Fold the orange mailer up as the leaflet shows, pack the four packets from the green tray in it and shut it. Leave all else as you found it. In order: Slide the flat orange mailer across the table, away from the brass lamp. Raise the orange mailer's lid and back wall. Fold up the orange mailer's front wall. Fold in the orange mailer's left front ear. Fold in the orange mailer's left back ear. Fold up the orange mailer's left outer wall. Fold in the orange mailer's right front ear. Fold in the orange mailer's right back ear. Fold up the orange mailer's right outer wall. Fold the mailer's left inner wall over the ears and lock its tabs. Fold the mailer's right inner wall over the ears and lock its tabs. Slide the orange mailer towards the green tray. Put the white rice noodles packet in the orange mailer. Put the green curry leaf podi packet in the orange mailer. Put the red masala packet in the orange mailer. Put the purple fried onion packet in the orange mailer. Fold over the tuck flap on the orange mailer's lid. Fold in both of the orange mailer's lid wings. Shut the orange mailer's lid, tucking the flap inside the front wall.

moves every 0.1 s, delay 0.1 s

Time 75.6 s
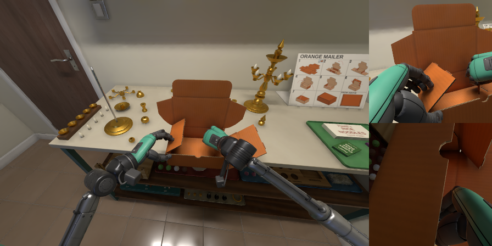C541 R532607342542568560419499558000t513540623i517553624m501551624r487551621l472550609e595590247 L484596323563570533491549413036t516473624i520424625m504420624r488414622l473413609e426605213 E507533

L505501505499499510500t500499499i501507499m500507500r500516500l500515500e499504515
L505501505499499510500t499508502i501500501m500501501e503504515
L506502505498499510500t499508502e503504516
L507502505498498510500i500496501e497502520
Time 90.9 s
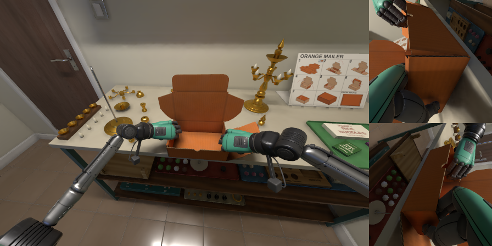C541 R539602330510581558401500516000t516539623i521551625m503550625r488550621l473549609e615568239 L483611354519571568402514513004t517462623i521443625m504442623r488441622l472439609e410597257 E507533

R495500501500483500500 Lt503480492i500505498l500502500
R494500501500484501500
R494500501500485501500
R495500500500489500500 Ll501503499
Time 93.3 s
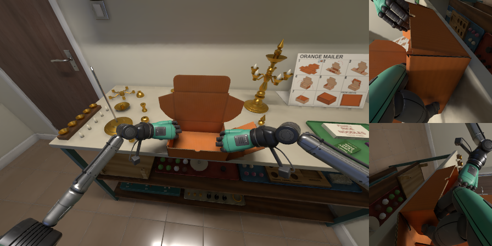C541 R536604332491582557401499486000t517538624i522550625m503550624r488550621l473549609e614569244 L483610355518570569402513512004t516463623i521444625m504443623r488441622l472439609e410597257 E507533

Ll501503499
hold
hold
L501507500501501498500t503483494i499502499m501510495
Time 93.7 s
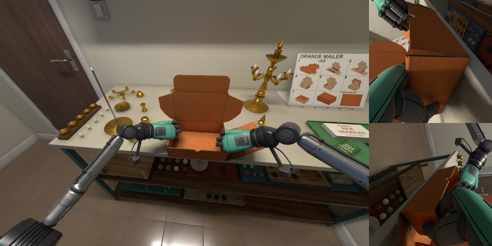C541 R536604332491581557401499486000t516539623i518551625m503550625r488550621l473549609e613569243 L483611355518570569402513512005t516463623i521444625m504443623r488441622l473439609e410597257 E507533

L501509500502501498500t502487495i499501499m501508496r500505497l500502500
Rt498526488i501484493m501492496 L501511500502502498500t501490497i500499500m501506498
L500513500502502499500t501492497m501504498r500504498
L500515500503502499500t500490497i500503499m500500501r500501500
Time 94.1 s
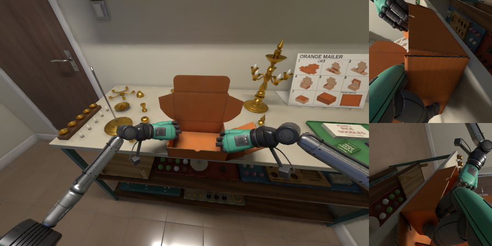C541 R536604332491581557401499486000t516539623i520551625m503550625r488550621l473549609e613569244 L483611355519569570402513513006t516464623i521443625m504443623r487442621l472440610e410597257 E507533

R500506502 L499517500t500491498i500502499
Lt500492498m500499501
Lt501493498
Lt501494498i500501500
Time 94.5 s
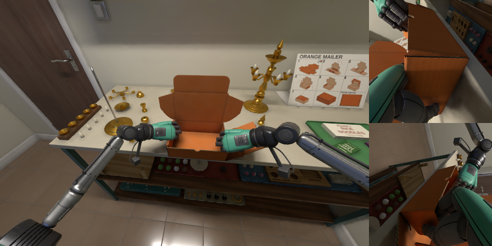C541 R536604332491582557401499487000t516539624i520551625m503550625r488550621l473549609e613569244 L483611355519569569402514513007t515465623i521444624m504442624r487441622l472439610e410597257 E507533

hold
Li499500500
Rt497526487
L500515500t501492498i500501499
L500512500504503501500t502486495i500505498m500502499
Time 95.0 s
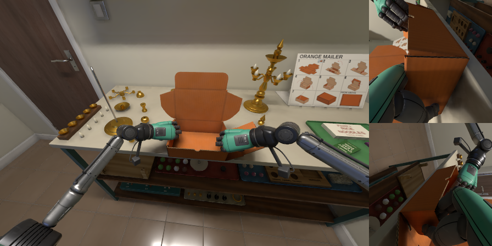C541 R536604332491582557401499487000t516539623i520551625m503550625r488550621l473549609e613569244 L483611355519570569402514512007t515465623i520444624m505442624r487441622l472440610e410597257 E507533

L500509500504503503500t502483494i500506498m500503499r500503499
L501507500504502503500t503482494i500507498m500504499
L501505499503502502500
Lt502483494
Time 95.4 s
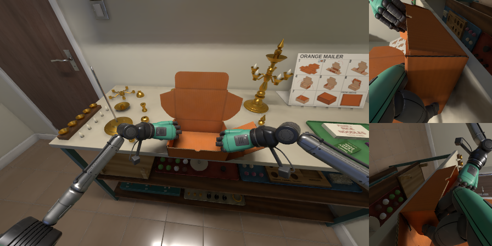C541 R536604332491582557401499486000t516538623i520550625m503550625r488550621l473549609e614569244 L483611354516570570401509514005t515463623i521444624m504443625r487442621l472440609e410596258 E507533

Rt496526488r500498499
hold
hold
R500505503497500498500
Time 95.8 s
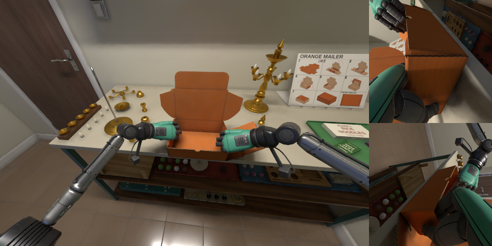C541 R536604332491581557401499486000t515538623i520550625m503550625r488550621l473549609e614569243 L483610354516569570401509514005t515463623i521444624m504443625r487442621l472440609e409597258 E507533

R500505503493500498500
R500504503491500498500
R500503503490500498500 L501506500502501500500
R500504503490500498500
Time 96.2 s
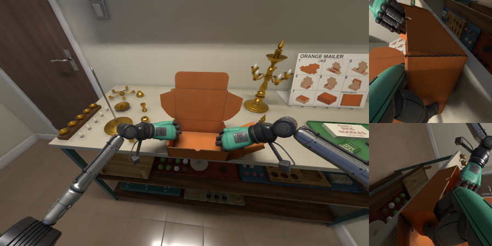C541 R536605332493588546401499486000t515538623i520550625m503550625r488550621l473549609e611569248 L483611354516570570401509514005t516463623i521444624m504443625r487442621l472440609e409596258 E507533

R500506504490500498500
R500506504490501498500 Li499508497r501502499
R500506503491501498500 Lt501483493
R501506502494501498500 Lm500504498
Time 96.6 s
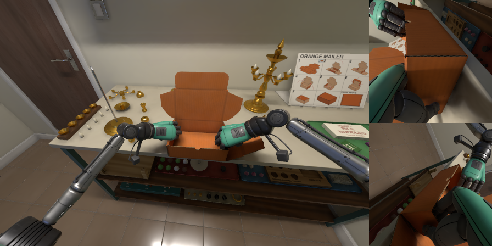C541 R536605333494594535401499486000t514538623i520550625m503550624r488550621l473549609e608570254 L483611354516570570401509514005t516463623i520444624m504443625r488442621l472440609e410596258 E507533

L501505499
hold
hold
R502504501500501499500t498514495i500492496m501496498r500499500 Lt501476489i500511495m500506497l500502500
R503501501500502500500t500501500i500499500m500499500r500499500 Lt502474489i500512495r500503499
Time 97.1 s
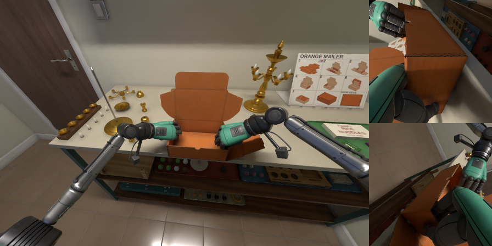C541 R537605333495594534401500486000t514538623i520551625m503550624r488550621l473549609e608570254 L483611354516570570401509514005t516463623i521444624m504443624r488442621l472441609e410596258 E507533

R503499501500503500500t500499500i500501500m500501500r500501500l500501500 Lt502473488i499514494m500507497
R503497502501503500500t499499500i500501500m500502500r500503500l500502500 Ll500502499
R503496502502503500500t499499499i500502499m500503499r500504500l500503500
R503495501502503500500t499498500i500502500m500503500r500504500l500504500
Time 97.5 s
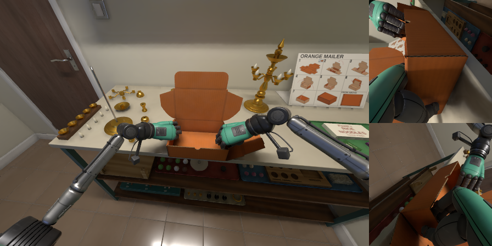C541 R538604333496593535401500490002t515536624i521553626m503552624r488552621l473550609e609569253 L483611354517570570401509515004t515463623i519445624m504444624r487442621l472442609e410596258 E507533

R503496503503504500500t500491500i500512500m500511501r500511500l499511500
R504497505505505500500t500486500i500517500m500515501r500515500l498518501
R504497506507505500500t500483501i500514500m501518501r500519501l500522501
R504496508508504500500t500486500i500515500m501513500r500513501l500516501e506496493
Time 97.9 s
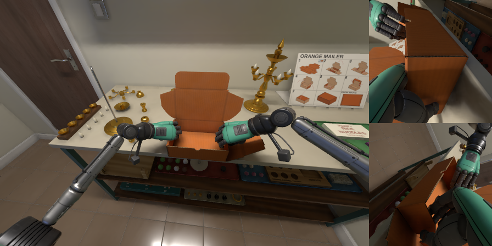C541 R540602335499590544400500497034t515520624i521569625m503569625r488570621l472572610e610568250 L483611354517570570402509515004t515463623i519445624m504443624r487442621l472441609e409596258 E507533

R504498516511503501500t500492500m501511500r500511500l501512500e504498496
R505500524513502501500t500498500
R504502524511501500500r500504500
R501502521508501500500l500501499
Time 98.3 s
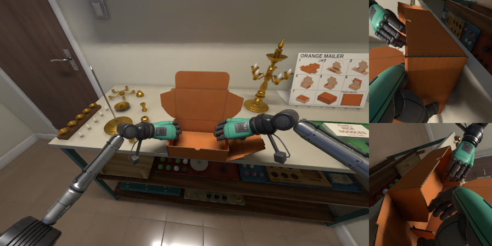C541 R541601344500583556400500500047t515516624i521578626m504577625r488578621l472580610e611569250 L483610354517570570402509515004t515463623i519445624m504443624r487442621l472441609e409596258 E507533

R500502517505500500500
R500502513503500499500
R500501507502500500500
hold
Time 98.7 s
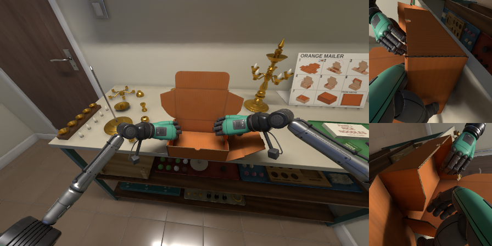C541 R541602349500579561400500500046t515516624i521578626m504578625r488578622l472580609e609570252 L483610354517570570402509515004t515463623i519445624m504443624r487442621l472441609e409596258 E507533

R500500500
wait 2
R500500501
R500500500t500505500i500495500m500495500r500495500l500494500
R500500499501501500500
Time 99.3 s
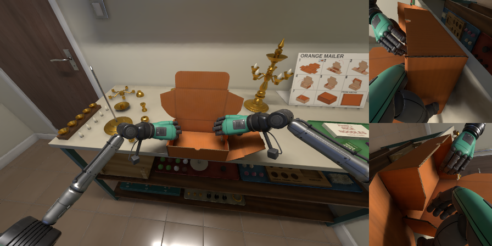C541 R541601349500579561400500500045t515517624i521577626m504577625r488577622l472579609e609570252 L483610354517570570402509515004t515463623i519445624m504443624r487442621l472441609e409596258 E507533

R499501498t500505500i500495500r500495500l500494500 Lt502473487i501514494m501508496l500501500
R499501497501501500500t500505500i500495500m500495500r500495500l500494500
Rt500504500i500495500r500495500l500494500
Rt500504500i500494500m500496500r500495500l501495500
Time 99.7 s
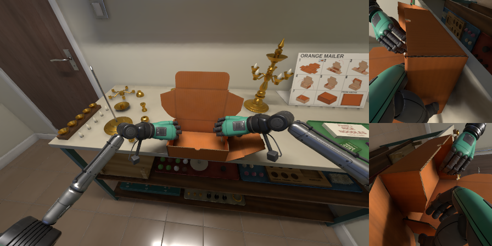C541 R541602348501578562400500502032t515523625i521570626m504570625r488570622l472570609e609570251 L483610354517569570402509515004t515463623i521445624m505443624r487442621l472441609e409596258 E507533

R500500500t500505500i500494500m500495500r500495500l501495500
Rt500505500i500494500r500495500l500495500
Rt500505500i500494500m500495500r500495500l500496500
Rt500505500i500494500m500495500r500495500l500496500
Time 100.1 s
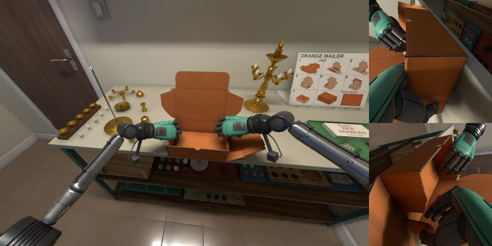C541 R541602348501578562400500502020t515529625i521563626m504565625r488564622l472564609e609570250 L483610354517569570402509515004t515463623i521445624m505443624r487442621l472441609e409596258 E507533

Rt500505500i500494500r500495500l500495500
Rt500505500i500494500m500495500r500495500
Rt500505500i500494500m500495500r500495500l500496500
Rt500505500i500494500m500495500r500495500l500495500
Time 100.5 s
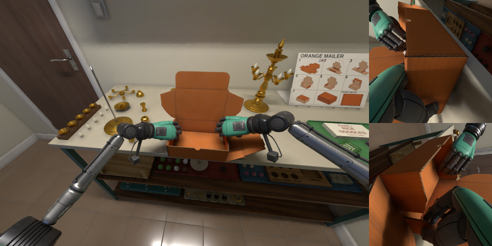C541 R541602348501578562400500502008t515534625i521555626m504559625r488558622l472559609e609570250 L483610354517569570402509515004t515463623i521445624m505443624r487442621l472441609e409596258 E507533

Rt500506500i500495500m500495500r500495500 Lt501473488l501502500
Rt500506499m500495500r500494500l500495500
R498501500500504500500t500501499m500495500
R494502500501510499500t500507498i500493498m500499500r500495500l500495500
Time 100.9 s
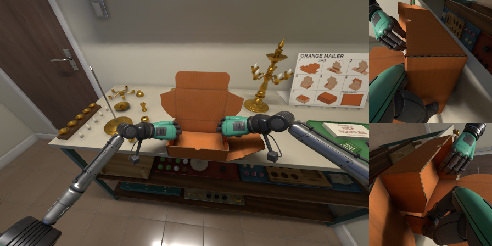C541 R541602348502578562400500504001t515537625i521552626m504553625r487552622l472554609e609570250 L483610354517570570401509515004t515463623i521445624m505443624r487442621l472441610e409596258 E507533

R491503500503514499500t502519493i499488495m500497498r500497499l500495500
R490504499503515499500t504531486i499484493m500495496r501496498
R490505499503515499500t505533484i498482492m500494496r501494497
R491504500503516499500r501495498
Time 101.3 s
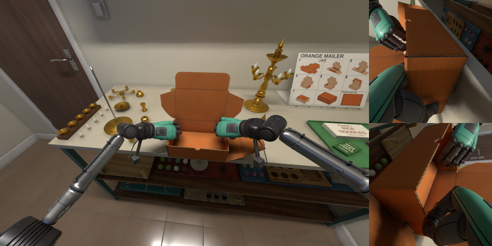C541 R538603348517576563403501525000t514539624i518552626m504552624r487551622l472549609e607574250 L483610354517570570401509515004t515463623i521445624m505443624r487442621l472441610e409596258 E507533

R491504501503516499500t505530486i501480491
R492505502503516499500
R492506502502516499500t504531485m501495498
R492506502502516498500
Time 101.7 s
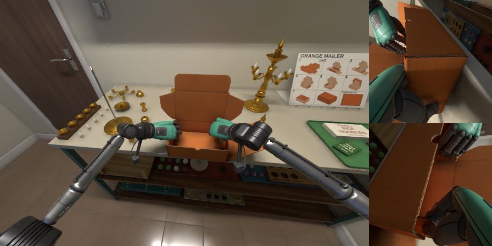C541 R535604349533573561412500548000t515539624i520551626m503552624r487551622l472549609e600581252 L483611354517570570401509515004t515463623i522445624m505443624r487442622l472441610e410596258 E507533

R494505501502512498500
R497504500500506499500
R499504499499502500500
hold
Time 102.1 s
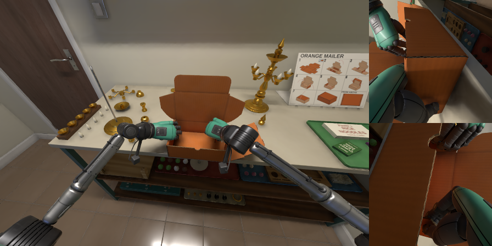C541 R534604349540571558418499557000t514539624i520551626m504552624r487551622l472549609e596584253 L483611354517570569401509515004t515463623i522445624m505443624r487442622l472441610e409596258 E507533

hold
L500506500503500498500
L500509500
L500511499503500497500
Rt505530485r501494497 L500513500503500497500
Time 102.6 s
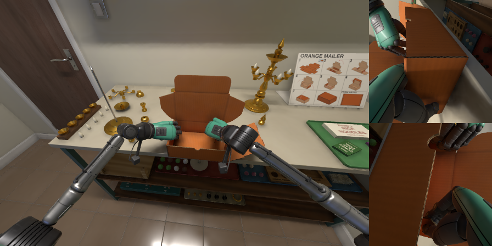C541 R534604350540571558418499558000t514539624i520551626m504552624r487551622l472549609e596585253 L483611354517570570402510514004t515463623i522445624m505443624r487442622l472440610e410597258 E507533

L500515500503500497500t504473488i499512495m500507497l501504499
L499516500
L499516500504501498500
hold
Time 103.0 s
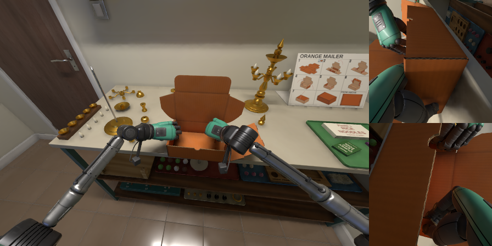C541 R534604350540571558418499558000t514539624i520551626m504552624r487550622l472549609e596585254 L483611354519570569402513513004t514463623i522445624m505443625r487441622l472439610e410597257 E507533

hold
L500517500t504476489i498510495m499506497
L501517499t503481493i498508497m499505498
Lt503484495i499506498m500504499r500503499l500504499
Lt503487496i500504499m500503499
Lt503488497
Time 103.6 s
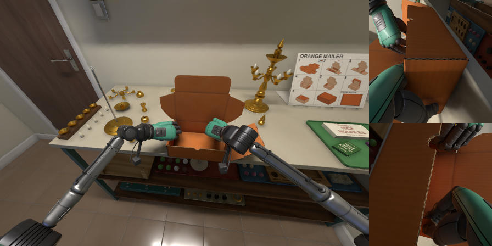C541 R534604350540571558418499558000t514539624i520551626m504552624r487550622l472549609e596585254 L483611354519570569402514513005t514464624i521445624m504443625r487441622l472440610e410597257 E507533

Lt502490497i500503499m500502499r501502499
Lt502490497i500502499
Lt502491497
Lt502492497m500501499
L500518499i500501499r500501500
L501520499505502500500t502492498
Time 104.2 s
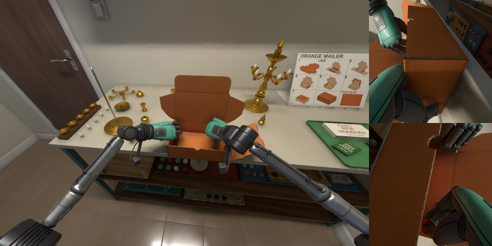C541 R534604350540571558418499558000t514539624i520551626m504552624r487550622l472549609e596585254 L483611354519570569402514513006t514465623i521445624m504443625r488441622l472440610e410597257 E507533

hold
Lr500502499
Lt503492498
Rt506530486
hold
Lr500501500
L500518499t503490498i499502500
L501514499505502501500t504484495i499506499m500504499r500502499
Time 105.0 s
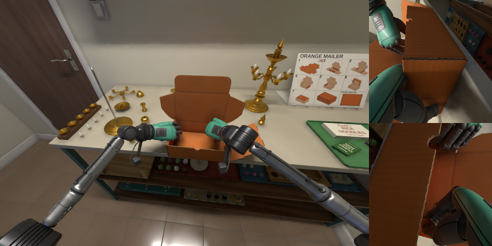C541 R534604350540571558418499558000t515539624i520551626m504552624r487550622l472549609e596585254 L484612354519570569402514513006t513465624i521445624m504443625r488441622l472440610e410597257 E507533

L501510499504502503500t504480493i499508497m500505498r500503499
L501508499504502503500
L501505499504501502500t504480493i500508497e503503493
Ll501503499e503503493
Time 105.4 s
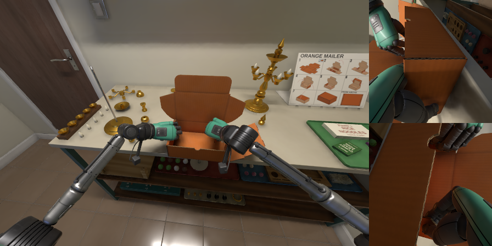C541 R534604349540571558418499558000t515539624i520551626m504551624r487550622l472549609e596584253 L484611354517570569402509515005t513464624i520445624m504443625r487442622l472441610e410597258 E507533

Lm501505498
Lr501503499
hold
Rt504523490i499484493m500497498r501496498
Rt501508497i500495498m500499499r500499499
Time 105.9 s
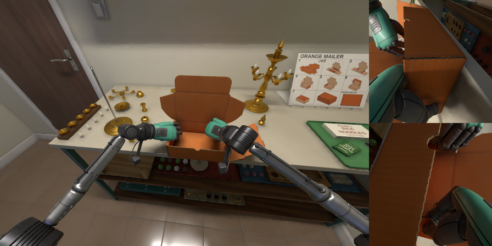C541 R534604349540571558418499558000t515539624i520551626m504551624r487550622l472549609e596585253 L484611354517570570402509515005t514464624i521445625m504443625r488442622l472441610e410597257 E507533

Rt500499500i499500500m500501500r500501500
Ri498502500m500502500r500502500l500502500
Rt500499500i499502500m500502500r500502500l500503500
Rt501499500i499503500m500503500r500503500l500504500
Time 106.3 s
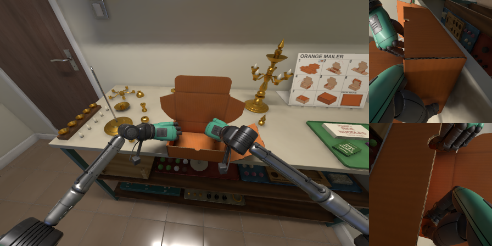C541 R534605349540571557418500558001t514536625i520551626m504553624r487552622l472550609e596585253 L484611354517570570402509515005t514464624i521445625m504443625r488442622l472441610e410597257 E507533

Rt501496500i500509501m500506501r500507500l499506500
Rt501490500i500518499m500511501r500513500l500515500
Rt501483499i501522498m500512500r500517500l500519500
Rt501476498i501520498m500516500r500518500l502517501
